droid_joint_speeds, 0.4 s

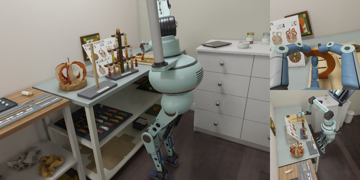R joints 62 63 101 115 89 -34, 433 -411 921, 100 6 -1, 4 -75 -67, 24, tips 0 -20 132, 17 9 132, -18 10 132. Torso joints 288. Base. Camera -587 1119 1283, 54 -74 -40, -82 -57 -7

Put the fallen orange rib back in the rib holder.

[0.00, 0.03, -0.02, 0.00, 0.00, -0.01, 0.94, 0.000, 0.000, 0.000, 0.000, 0.000, 0.000, 0.000, 0.000, 0.000, 0.000, 0.000, 0.000, 0.000]
